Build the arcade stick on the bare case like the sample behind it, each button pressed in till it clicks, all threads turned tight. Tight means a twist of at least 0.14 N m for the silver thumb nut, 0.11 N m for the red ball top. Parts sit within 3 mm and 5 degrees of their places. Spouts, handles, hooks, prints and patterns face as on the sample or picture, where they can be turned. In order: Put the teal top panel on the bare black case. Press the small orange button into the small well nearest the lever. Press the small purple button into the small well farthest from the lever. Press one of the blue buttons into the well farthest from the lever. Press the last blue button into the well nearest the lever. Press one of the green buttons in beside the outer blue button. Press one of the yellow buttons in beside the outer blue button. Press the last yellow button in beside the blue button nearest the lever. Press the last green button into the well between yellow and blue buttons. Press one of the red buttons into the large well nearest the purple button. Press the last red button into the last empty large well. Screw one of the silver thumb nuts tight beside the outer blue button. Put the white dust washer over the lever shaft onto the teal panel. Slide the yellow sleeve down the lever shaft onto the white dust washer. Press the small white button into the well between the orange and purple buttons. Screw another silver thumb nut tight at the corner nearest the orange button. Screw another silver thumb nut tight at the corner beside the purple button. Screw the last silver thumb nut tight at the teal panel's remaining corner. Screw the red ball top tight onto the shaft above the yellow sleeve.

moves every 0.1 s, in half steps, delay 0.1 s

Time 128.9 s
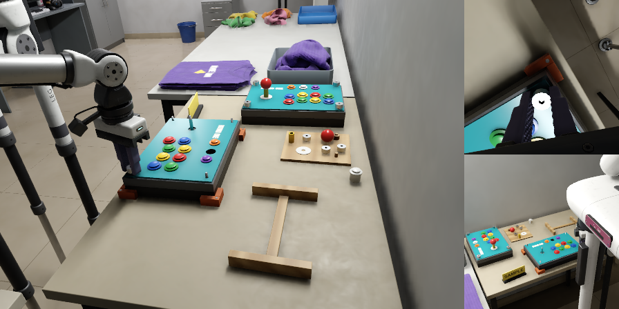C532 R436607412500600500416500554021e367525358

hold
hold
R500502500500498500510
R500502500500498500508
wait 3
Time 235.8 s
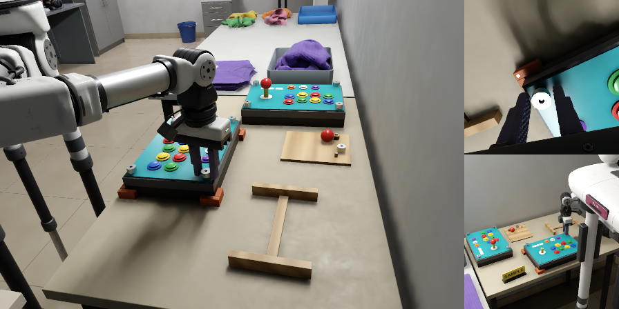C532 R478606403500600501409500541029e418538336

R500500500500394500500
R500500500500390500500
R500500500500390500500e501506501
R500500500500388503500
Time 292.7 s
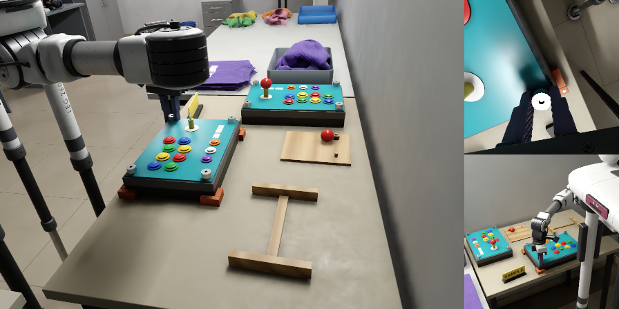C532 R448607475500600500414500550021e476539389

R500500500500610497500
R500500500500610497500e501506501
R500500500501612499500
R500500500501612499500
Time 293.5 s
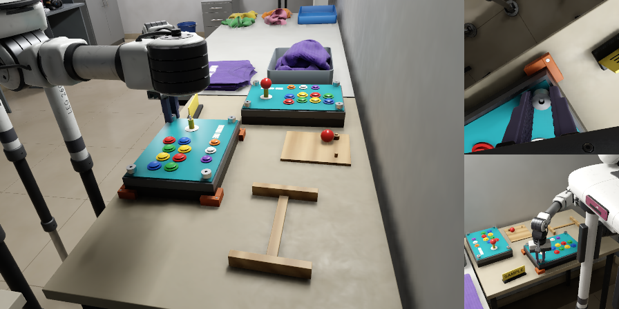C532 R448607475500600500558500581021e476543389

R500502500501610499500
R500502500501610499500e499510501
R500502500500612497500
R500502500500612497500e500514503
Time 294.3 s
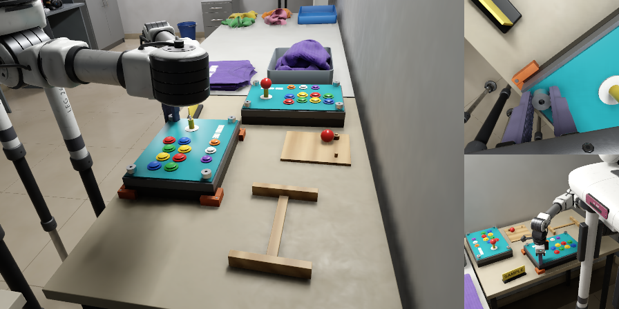C532 R448607475500600500575500434020e476547389

R500500500501612499500
R500500500500464500500
hold
hold
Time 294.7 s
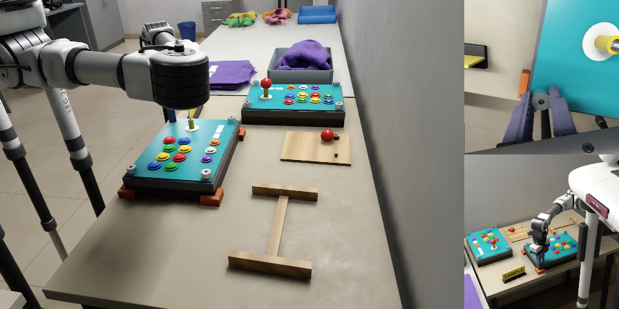C532 R448607475500600500536500407020e476547389

hold
hold
R500500500499498501510
R500500500497498500509
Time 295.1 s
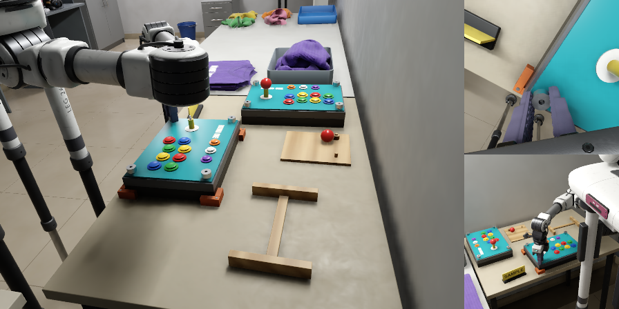C532 R448607475500600500556500417019e476546389

hold
hold
R500500500500500500500
hold
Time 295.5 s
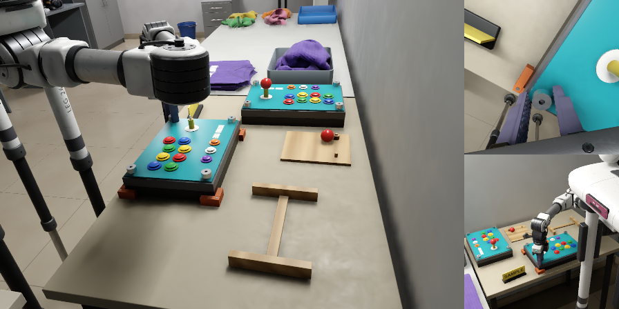C532 R448607475500600499557500418028e476546390

R500488500
R500466500e500492500
R511444498500498500500
R534432493500496500500
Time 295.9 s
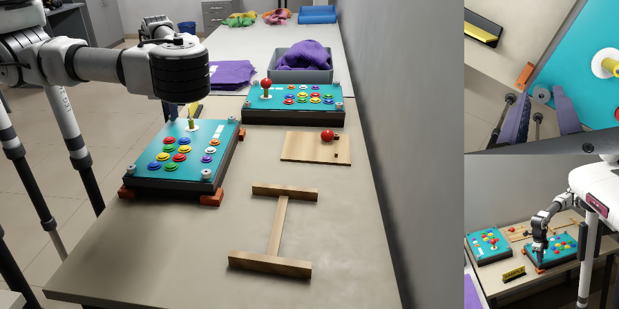C532 R448602475500600500557500418028e476545389

R563438486500494500500
R589460481500494500500
R603484479499494501516e484500465
R610500478500494500500e487514474
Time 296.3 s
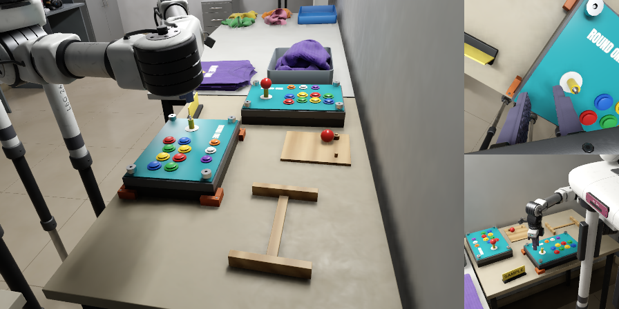C532 R464591472500600500560500420028e473539383

R610508478500494500500
R609512476500494500500
R607514477500494500500
R608512479499494499500
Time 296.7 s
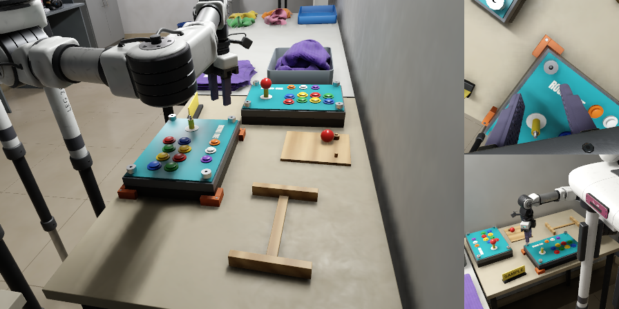C532 R488593467499600500564500423044e471541379

R608512479499492499500
R608512479500492500500
R608514479500494500500
R608514479500494497500e514508527
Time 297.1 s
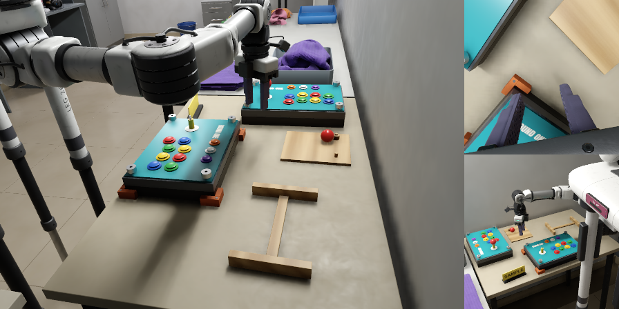C532 R512595462499600499568500426044e472542381

R608512479500494497500e516510535
R607512480500494500500
R603514482500494500500
R596516483500494497500
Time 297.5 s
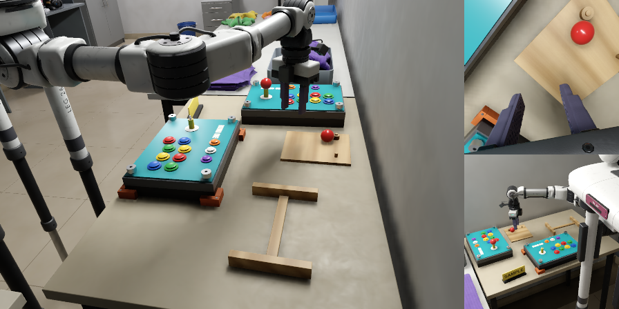C532 R535597458499600500571501430044e476543389

R581516485500496497500
R566516489499496499500
R546518493
R527518497
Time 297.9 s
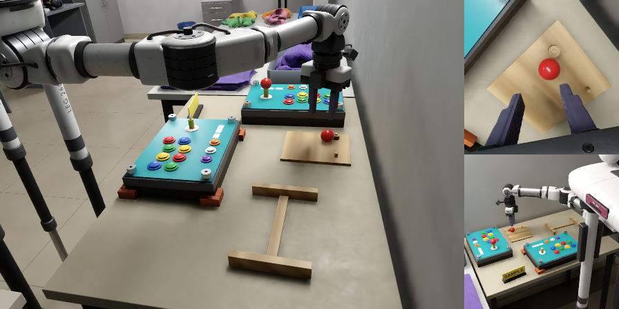C532 R552601454499600499573500432044e480544400

R514514498
R506506500
hold
hold
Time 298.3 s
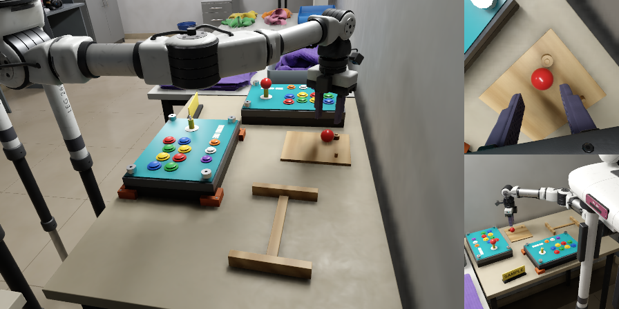C532 R555603454500600499573500432044e480545403

hold
R503518500
R503536500
R501546499
R501546499
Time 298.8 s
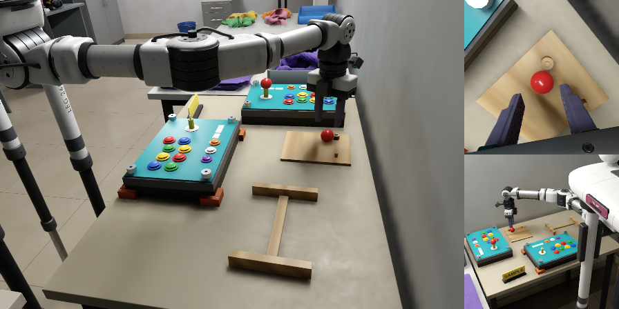C532 R555607454500600499573500432044e480547404

R500540500
R499532501
R500522500
R500514500
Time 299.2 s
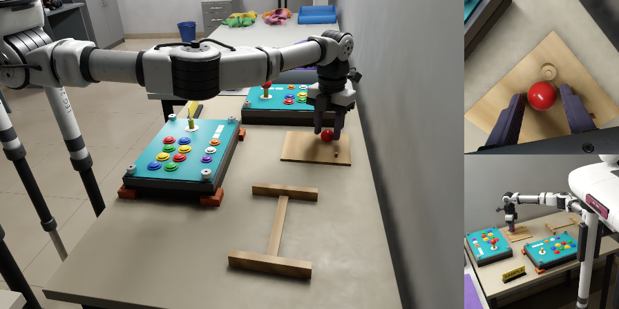C532 R555615454500600499573500432044e480551404

R500508500
hold
hold
R500500500500500500460
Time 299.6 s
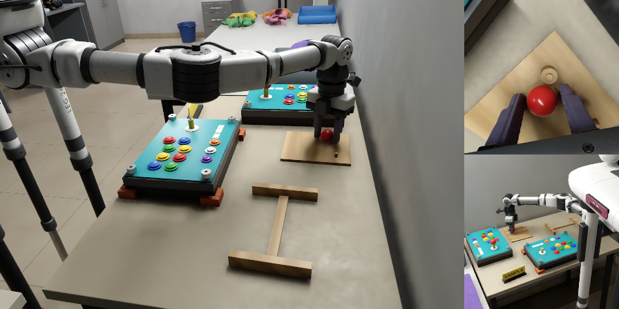C532 R555618454500600499573500432044e480552405

R500500500500500500460
R500500500500500500460
hold
R500498500500500500461
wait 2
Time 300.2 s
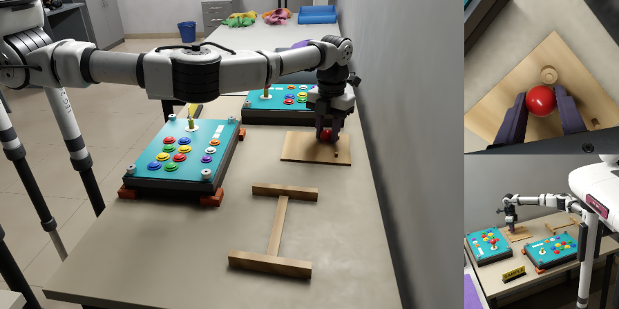C532 R555617454500600499573500432033e480552405

hold
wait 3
R499480501500498500500
R493458501500496500500
R469452502500484500500
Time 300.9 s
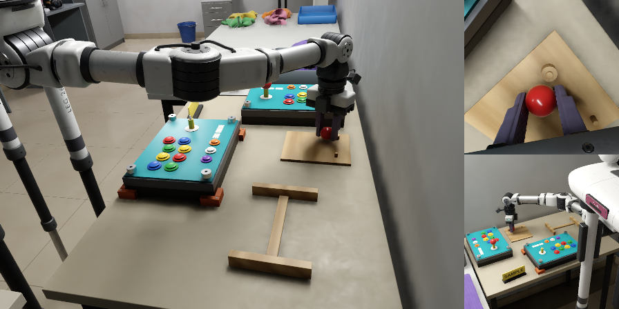C532 R555615454500600499574499433032e480551404

R445458502500472500500
R430468504501466501500
R425474504501464501500
R423478505501464501500
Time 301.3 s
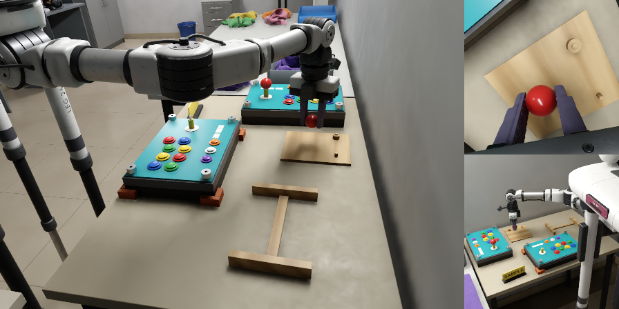C532 R542606455501600499586499449032e478546394

R422482507499464501500
R422484507499464501500e480502458
R422484507501464501500e483504464
R421482505501464501500
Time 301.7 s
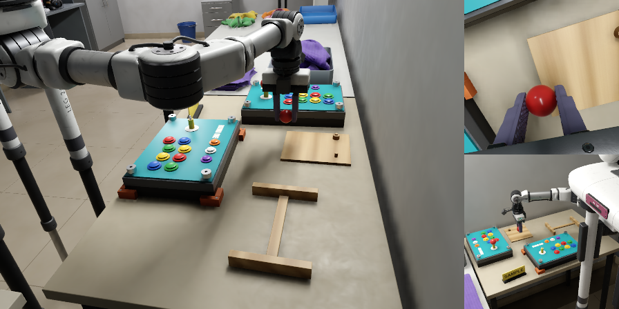C532 R525602456501600499597499474032e474545384

R421482505500464503500
R422482507500464503500
R423484505499464501500
R423482505500464500500
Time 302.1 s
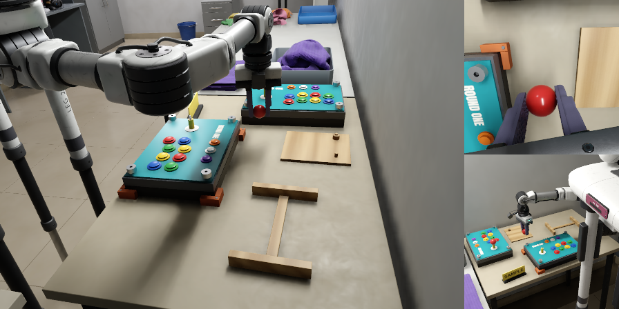C532 R508598457501600500600499501032e470544376

R423482505501466501500
R422482507500466503500
R422484507499464501500
R422484507500464500500
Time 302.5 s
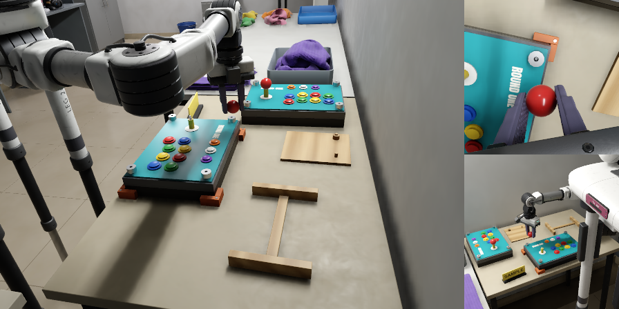C532 R491594458501600499596499528032e467542372

R423484505501466501500e496504490
R423486505500466503500
R426490505499468501500
R437494506500472500500
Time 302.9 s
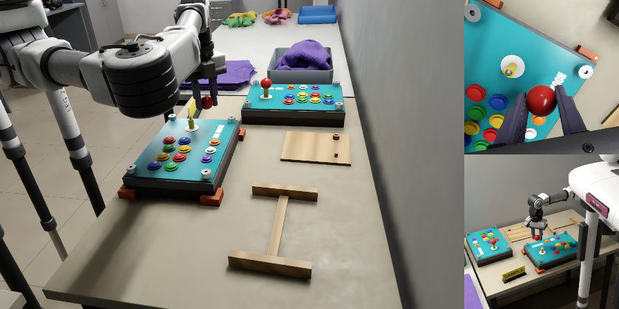C532 R474591459501600500585499552032e466541370

R450498505501478501500
R467504503501488501500
R482508501500496500500
R493508501
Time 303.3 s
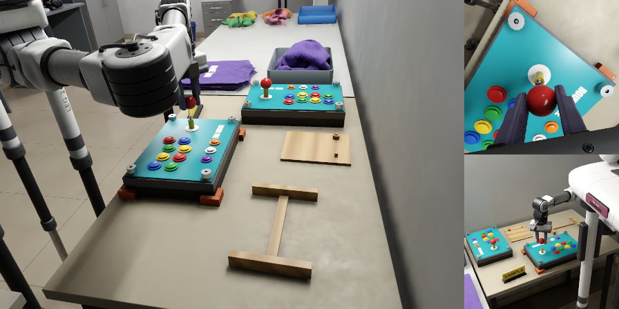C532 R464591460501600500578499563032e466541370

hold
R500500500
hold
R500502500
R499510501
R500520503
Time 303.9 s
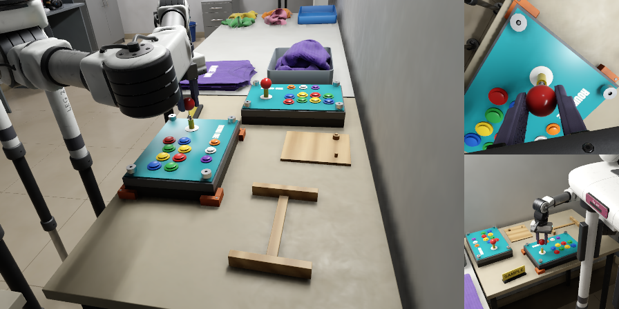C532 R464592460501600500578499563032e466541370

R500520503
R500514500
R500510500
R500508500
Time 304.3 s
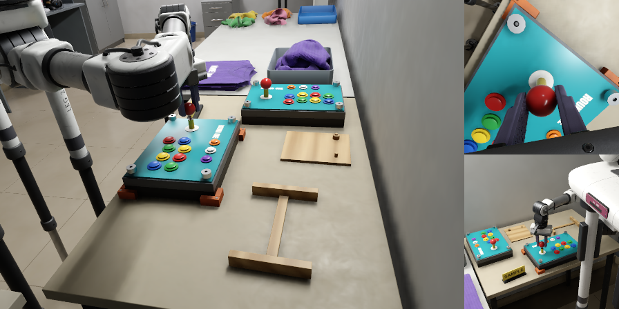C532 R464596460501600500578499563032e466543370

R500506500
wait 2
R500502500
R500498500
R501496499
R501498499
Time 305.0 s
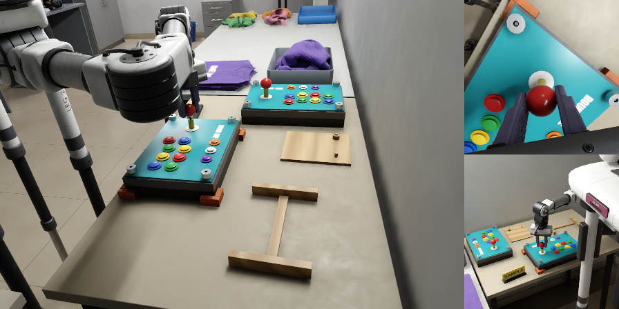C532 R464597461501600500578499563032e466543370

R501504499
R500508500
R500506500
hold
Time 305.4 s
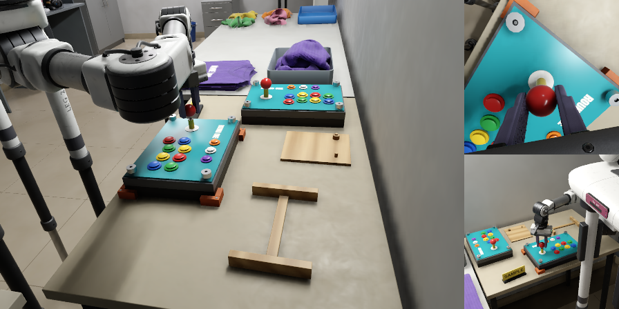C532 R464597460501600500578499563032e466543370

hold
R500502500500542500500
R500504500500586500500
R500502500500602500500e501502501
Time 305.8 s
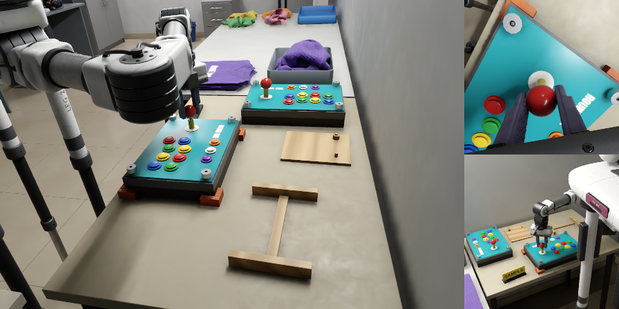C532 R464598460501600500585499553032e466543370

R500500500500602497500
R500500500500602497500
R500500500500602497500
R501500501500602497500
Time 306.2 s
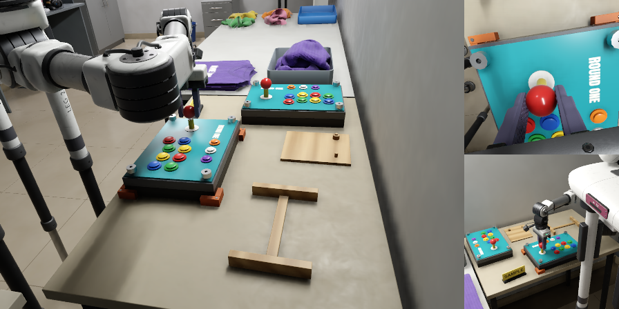C532 R464598460500600499598500479032e466543370

R503500500500604497500e500500500
R501500499500604497500
R501500499500602497500
R501500499499602499500
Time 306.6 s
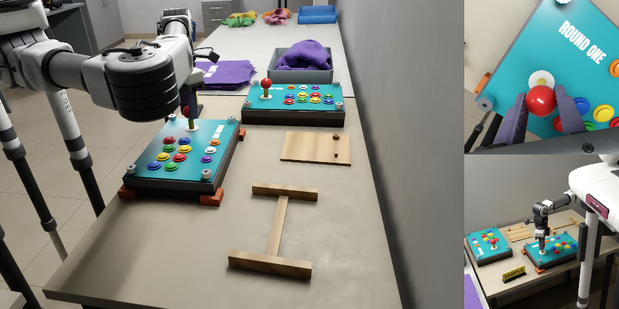C532 R463598460499600500555501417032e466543370

R501502499499604499500e501498504
R501502499497604497500
R501502499499602499500
R501502499499602499500
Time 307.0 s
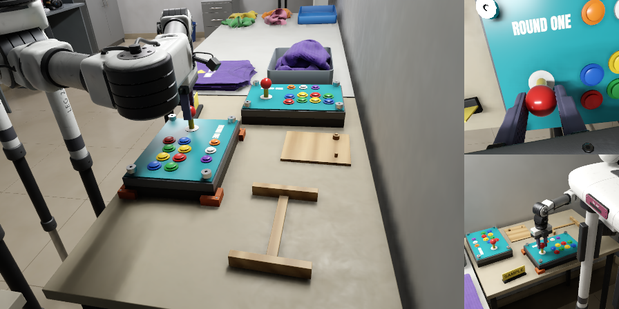C532 R463598460499600500481500402032e465542370

R500502497499602499500e500498500
R500502497499602499500
R500502497499596499500
R500502497499560499500
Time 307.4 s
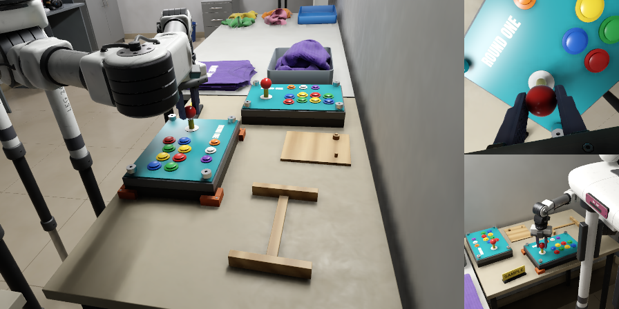C532 R463598461499600501419500442032e465541370

R500502497500522500500
hold
hold
R500500500
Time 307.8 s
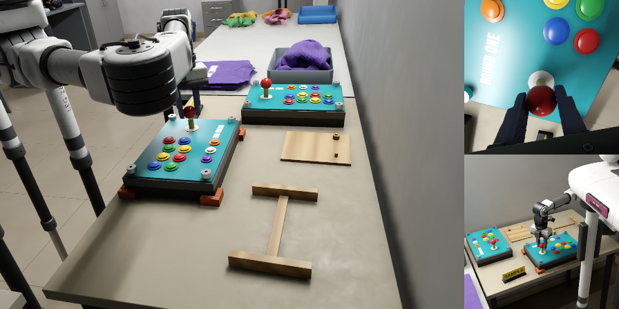C532 R464598461499600501406500466032e465541370

hold
hold
hold
R500500500500500500510
R500500500500500500509
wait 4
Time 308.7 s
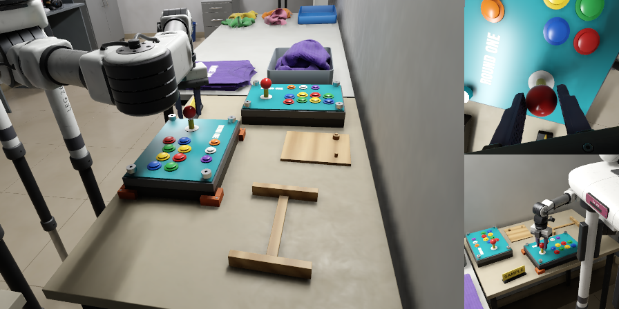C532 R464598461499600501406500466041e465541370

R500500500500482500500
R500502497499440499500
R500502497499404501500
R499500499499392501500
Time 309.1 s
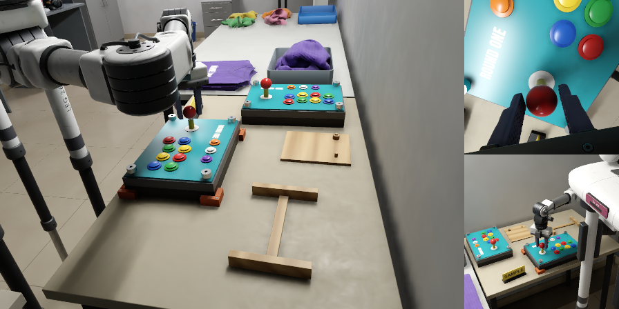C532 R464598460500600501415500448041e465540370

R500500500500390500500e501508504
R500500500500390500500
R500500500499390501500
R501500499499388501500
